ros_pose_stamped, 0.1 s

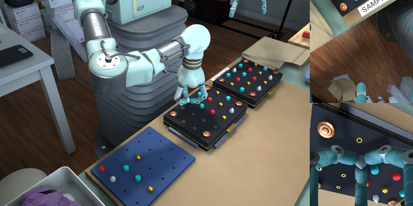R 408 -110 96, 0 0 -100, 11 99 0, 13, tips 0 -14 132, 12 7 132, -13 7 132. L 343 296 304, 0 0 -100, 0 -100 0, 142, tips 0 82 147, 71 -41 147, -71 -41 147. Base. Camera 796 -679 661, -53 55 -64, 72 70 1
right_pose: {position: {x: 0.4083, y: -0.1098, z: 0.0961}, orientation: {x: 0.056, y: 0.998, z: 0.000, w: 0.001}}
right_gripper: {position: 0.0125}
right_thumb: {thumb_x: 0.0000, thumb_y: -0.0144, thumb_z: 0.1318}
right_index: {index_x: 0.0122, index_y: 0.0066, index_z: 0.1320}
right_middle: {middle_x: -0.0127, middle_y: 0.0070, middle_z: 0.1319}
left_pose: {position: {x: 0.3427, y: 0.2960, z: 0.3040}, orientation: {x: 1.000, y: 0.000, z: -0.001, w: 0.001}}
left_gripper: {position: 0.1421}
left_thumb: {thumb_x: 0.0000, thumb_y: 0.0820, thumb_z: 0.1466}
left_index: {index_x: 0.0711, index_y: -0.0411, index_z: 0.1465}
left_middle: {middle_x: -0.0711, middle_y: -0.0410, middle_z: 0.1465}
base: {forward: 0.0000, left: 0.0000, turn_left: 0.000}

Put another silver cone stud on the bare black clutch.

right_pose: {position: {x: 0.3983, y: -0.0761, z: 0.0939}, orientation: {x: 0.017, y: 1.000, z: 0.003, w: -0.002}}
right_gripper: {position: 0.0000}
right_thumb: {thumb_x: 0.0000, thumb_y: -0.0129, thumb_z: 0.1308}
right_index: {index_x: 0.0099, index_y: 0.0055, index_z: 0.1307}
right_middle: {middle_x: -0.0104, middle_y: 0.0059, middle_z: 0.1306}
left_pose: {position: {x: 0.3428, y: 0.2959, z: 0.3042}, orientation: {x: 1.000, y: 0.000, z: -0.002, w: 0.001}}
base: {forward: 0.0000, left: 0.0001, turn_left: 0.000}
